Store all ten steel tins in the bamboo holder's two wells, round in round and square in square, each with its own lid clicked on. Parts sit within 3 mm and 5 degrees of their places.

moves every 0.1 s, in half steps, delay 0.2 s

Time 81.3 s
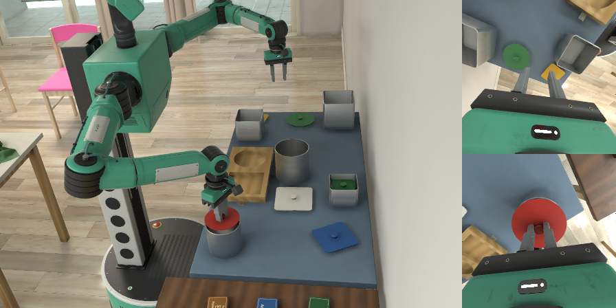C533 R473755547500600501442501419018e393675505 L534723731500600500400500490037e475665804

R498514500
R498512500498500500500
R498508500
hold
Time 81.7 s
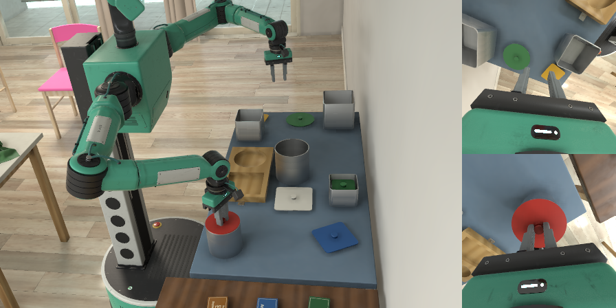C533 R473758547500600501442501418018e394675505 L534723731500600500400500490037e475665804

hold
hold
R498516500
R498526500
R498532500
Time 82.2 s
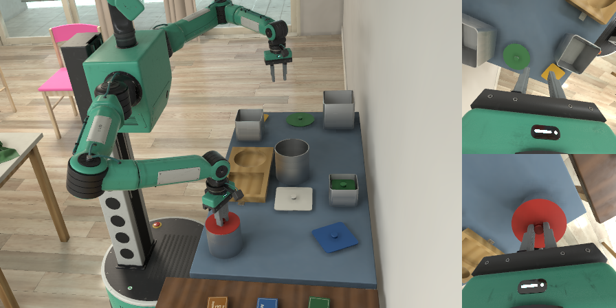C533 R473758547500600500442500418018e395675505 L534723731500600500400500490037e475665804

R498536500
R498538500e514498498
Re512498500
hold
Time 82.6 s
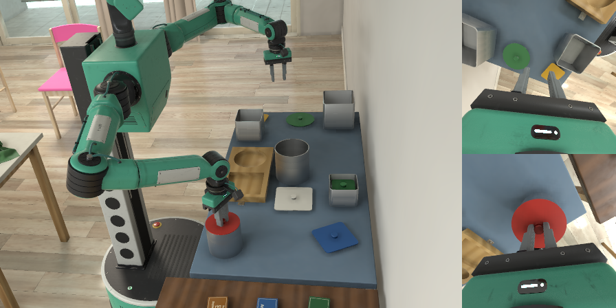C533 R473759547501600499442500418018e395674505 L533723732501600500400500490037e476665804

hold
R498516500
R501490504
R507450515
